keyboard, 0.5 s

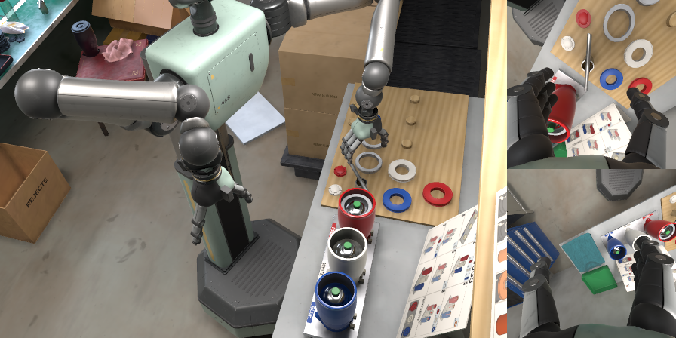R -193 932 655, -1 100 0, 64 0 77, 126, tips 0 -75 145, 23 74 147, 0 74 147, -23 74 147. L 206 1276 1113, 0 100 0, 95 0 30, 112, tips 0 66 145, 23 -64 147, 0 -64 146, -23 -63 147. Base. Camera 2300, -10 76 64, 99 12 0

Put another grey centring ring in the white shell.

L> d29 f79 w100 e7
